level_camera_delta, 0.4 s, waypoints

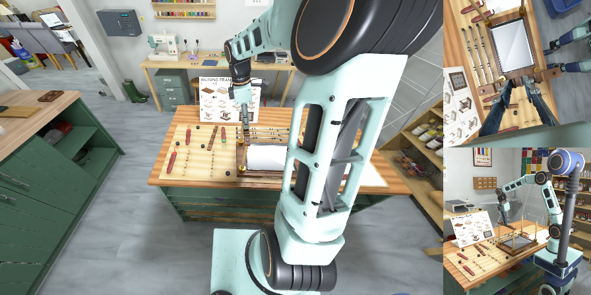R 107 423 508, 21 98 -1, -4 0 -100, 31. Base. Camera 716, 0 76 65, 100 0 0

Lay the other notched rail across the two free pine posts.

R498496500500500499502 B500500500
